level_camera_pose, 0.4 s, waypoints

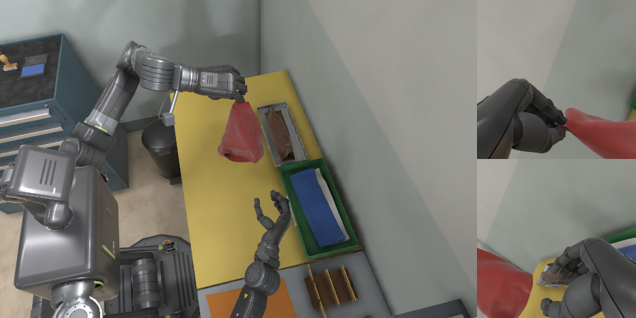R 30 838 366, -39 9 91, 92 0 40, 36, tips 15 21 124, 21 73 126, 4 72 125, -13 73 122, -28 75 109. L -37 615 561, 42 81 40, -90 34 26, 0, tips 12 -41 124, 22 -52 126, 4 -47 124, -12 -47 122, -28 -49 109. Base. Camera 1037, -5 86 52, 100 6 0
R508709342461509591592500540036t500500500i500500500m500500500r500500500l500500500 L491654390542581540410534526000t500500500i500500500m500500500r500500500l500500500 B500500500

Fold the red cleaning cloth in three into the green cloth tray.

L490654391551581529418534547000t504484494i498513496m500501500l501500500
